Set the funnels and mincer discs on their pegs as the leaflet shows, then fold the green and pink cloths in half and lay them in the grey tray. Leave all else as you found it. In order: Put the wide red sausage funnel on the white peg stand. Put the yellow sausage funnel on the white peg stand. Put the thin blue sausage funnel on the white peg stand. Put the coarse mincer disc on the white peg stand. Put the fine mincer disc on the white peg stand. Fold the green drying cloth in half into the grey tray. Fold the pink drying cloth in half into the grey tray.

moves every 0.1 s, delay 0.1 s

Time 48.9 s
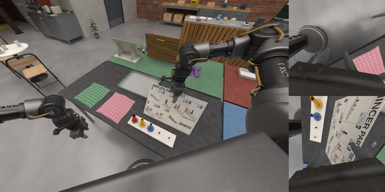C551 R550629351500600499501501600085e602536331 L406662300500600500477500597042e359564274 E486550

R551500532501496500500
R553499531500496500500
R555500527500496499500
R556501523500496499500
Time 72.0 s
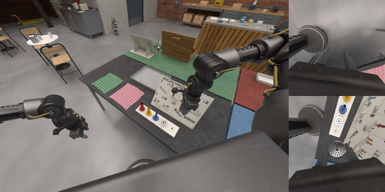C551 R557626321500600500511500599050e612533324 L406661300500600500477500597042e358564274 E486550

hold
hold
hold
hold
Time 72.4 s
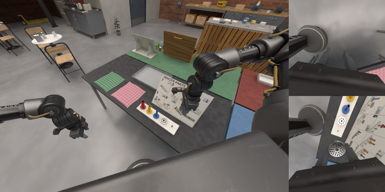C551 R557626321500600500511500599050e612533325 L406661300500600500477500597042e359564274 E486550

hold
hold
hold
hold
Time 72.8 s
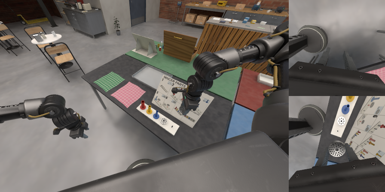C551 R557626321500600500511500599050e612533325 L406661300500600500477500597042e359564275 E486550

hold
hold
R500506498
R500515498
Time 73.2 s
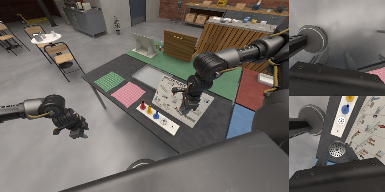C551 R557626321500600500511500599050e612533324 L406661300500600500477500597042e359564273 E486550

R500531500
R500544502
R500553502
R500555501e495538507
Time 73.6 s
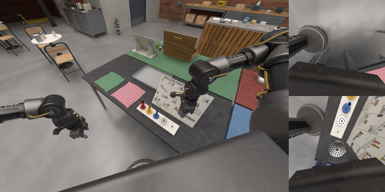C551 R557637321501600500511500599050e610541327 L406661300500600500477500597042e359564274 E486550

R500555500
R500554500
R500554500
R500555501
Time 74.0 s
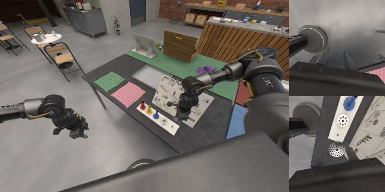C551 R557659321501600499511500599050e607558330 L406661300500600500477500597042e359564274 E486550

R500554501
R500550500e498540493
R500538500
R500525500
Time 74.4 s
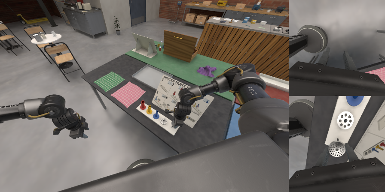C551 R557681322501600500511500599050e605574328 L406661300500600500477500597042e359564274 E486550

R500511500
R499503500
hold
hold
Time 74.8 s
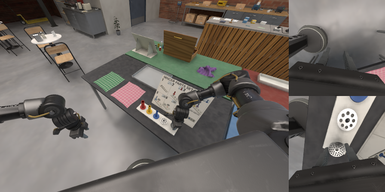C551 R557688322500600500511500599050e605579327 L406661300500600500477500597042e359564274 E486550

hold
R499499502
R497500504
hold
hold
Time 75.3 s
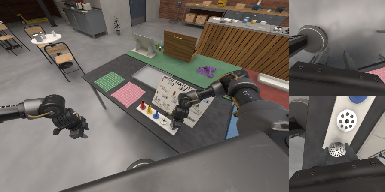C551 R556688323500600500511500599050e604579328 L406661300500600500477500597042e359564274 E486550

R500499500
hold
hold
R500504500
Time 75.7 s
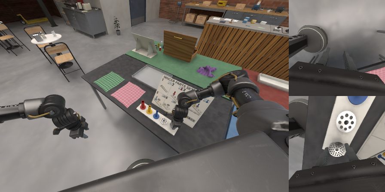C551 R556688323500600500511500599050e604579328 L406661300500600500477500597042e359564274 E486550

R500509500
R500513500
R500515500
R500517500
